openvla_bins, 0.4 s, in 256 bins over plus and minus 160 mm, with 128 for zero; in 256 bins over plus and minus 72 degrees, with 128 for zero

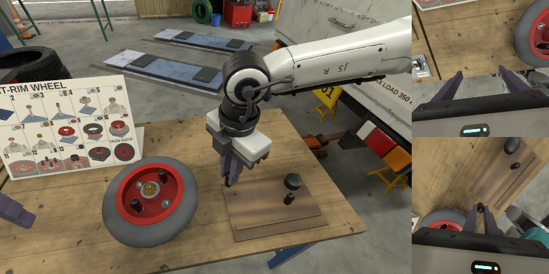R 58 94 449, 1 70 72, 60 57 -56, 18. L -398 166 341, 0 69 72, 98 -13 12, 104. Base. Camera 1364, 0 -69 -72

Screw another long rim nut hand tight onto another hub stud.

72 115 121 128 85 83 17 128 128 128 128 128 128 208 128 128 128
